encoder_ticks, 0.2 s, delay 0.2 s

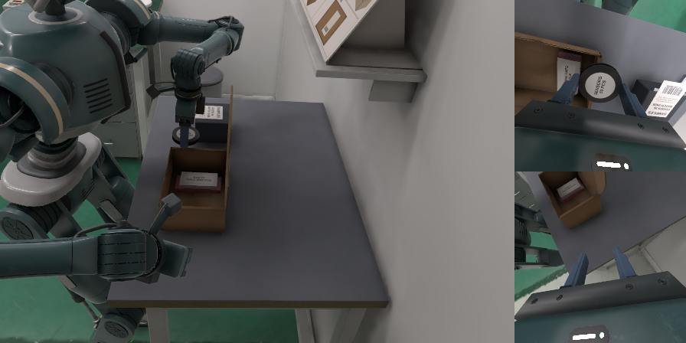R joints 36 90 -41 113 -52 67 -71, 367 -300 992, 7 67 -74, 99 -10 0, 46. L joints 75 43 -82 142 -94 99 -69, 247 136 943, -7 4 -100, -21 98 6, 72. Torso joints 400. Base. Camera 566 -784 1605, -10 77 -63, 98 19 8
2456,3070,1576,3333,1454,2811,1238,46,2903,2533,1115,3663,980,3176,1263,72,400,0,0,2048

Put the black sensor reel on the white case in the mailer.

2456,3071,1575,3333,1455,2809,1237,46,2868,2395,1040,3524,837,3117,1261,69,400,0,0,2048
